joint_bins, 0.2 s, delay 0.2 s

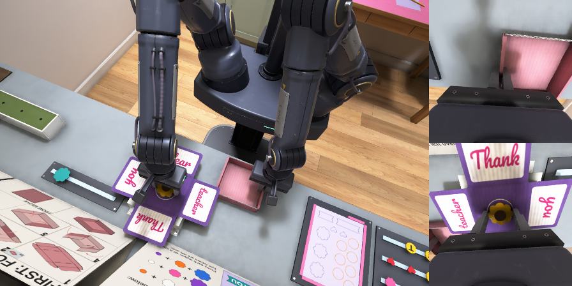R joints -15 46 -13 98 -17 40 17, 488 -156 73, 0 0 -100, 4 -100 0, 55. L joints -52 62 -46 122 -124 -26 148, 359 108 19, 0 0 -100, 1 -100 0, 6. Torso joints 543. Base. Camera 694 9 745, -50 -12 -86, -36 93 9

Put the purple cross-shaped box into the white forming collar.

129 130 128 126 128 127 128 113 128 128 128 128 128 128 128 0 128 128 128 128
